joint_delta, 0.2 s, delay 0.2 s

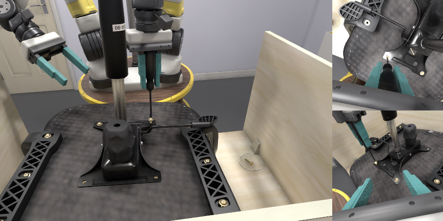R joints -15 -11 -45 137 51 55 -121, 434 -173 369, 47 68 -57, 82 -57 0, 74. L joints -18 9 2 109 -9 61 36, 498 44 355, 6 -4 -100, 20 -98 5, 27. Camera 1071 21 645, -82 10 -56, 13 99 -2

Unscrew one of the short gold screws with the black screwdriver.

L544502550498492503014473
